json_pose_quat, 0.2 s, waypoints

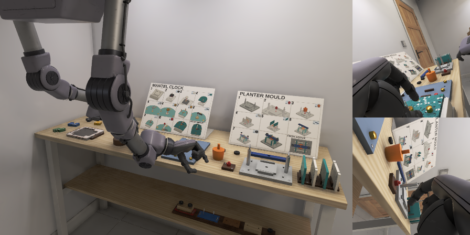R 253 -398 63, -2 -76 -65, 90 -30 32, 39, tips 15 12 115, 24 87 123, 5 43 74, -11 40 66, -27 38 59. L 379 -18 95, 1 -65 -76, -43 68 -59, 6, tips 15 -32 124, 22 -61 125, 5 -44 74, -11 -40 66, -27 -38 59. Base. Camera -583 -649 511, 88 38 -28, 40 -92 2
{"right": {"position": [0.253, -0.398, 0.063], "rotation": [0.349, 0.773, 0.478, -0.228], "gripper": 0.039, "thumb": [0.015, 0.012, 0.115], "index": [0.024, 0.087, 0.123], "middle": [0.005, 0.043, 0.074], "ring": [-0.011, 0.040, 0.066], "little": [-0.027, 0.038, 0.059]}, "left": {"position": [0.379, -0.018, 0.095], "rotation": [0.073, 0.209, -0.915, 0.337], "gripper": 0.006, "thumb": [0.015, -0.032, 0.124], "index": [0.022, -0.061, 0.125], "middle": [0.005, -0.044, 0.074], "ring": [-0.011, -0.040, 0.066], "little": [-0.027, -0.038, 0.059]}, "base": [0.000, 0.000, 0.000]}

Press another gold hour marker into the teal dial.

{"right": {"position": [0.269, -0.388, 0.060], "rotation": [0.302, 0.809, 0.465, -0.193], "gripper": 0.026, "thumb": [0.015, 0.022, 0.108], "index": [0.023, 0.077, 0.109], "ring": [-0.011, 0.040, 0.065]}, "left": {"position": [0.380, -0.018, 0.095], "gripper": 0.005, "little": [-0.027, -0.038, 0.058]}}
